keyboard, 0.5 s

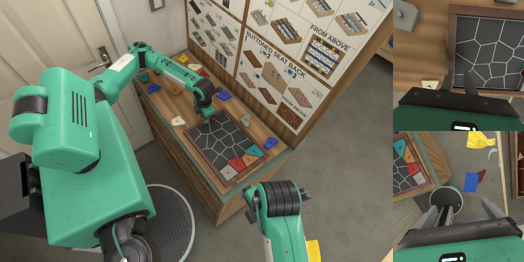R 155 668 112, 0 100 0, 44 0 -90, 110. L 16 872 590, 1 100 0, 48 -1 -88, 27. Base. Camera 965, -2 86 51, 100 2 0

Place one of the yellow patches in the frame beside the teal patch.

L> a54 r1 w131 e5
